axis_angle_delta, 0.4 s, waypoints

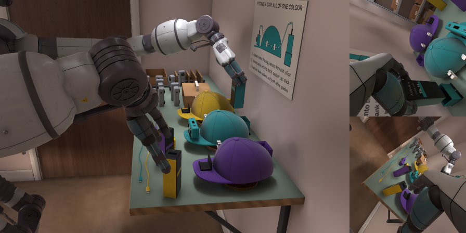R 695 -474 246, 43 1 -90, -1 100 0, 119, tips 21 -14 152, 30 130 154, 6 130 155. L 1035 91 242, 57 1 -82, -1 100 0, 52, tips 22 -21 153, 30 -93 154, 6 -93 155. Base. Camera 669 -1065 573, 9 92 -39, 100 -9 0

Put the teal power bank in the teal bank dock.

right position: -0.1 0.1 0.1; rotation: -0.20 0.32 -0.93 0.4; thumb: 0.0 0.0 0.0
left position: 2.3 -0.6 -2.7; rotation: 0.22 -0.95 0.24 0.8; gripper: 3.7; thumb: 0.0 -2.8 -0.6; index: -0.1 1.8 -0.4; middle: -0.1 1.1 -0.3
base: 0.0 0.0 0.0
